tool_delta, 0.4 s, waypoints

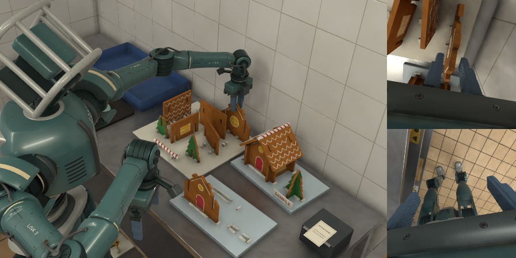R -97 891 796, 0 100 0, -26 0 -97, 110. L 194 1049 1518, 0 100 0, 76 0 65, 26. Base. Camera 2061, 1 61 79, 100 -2 0

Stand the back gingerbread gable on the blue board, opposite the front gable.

R500500500 L500500500500500500482 B500500500
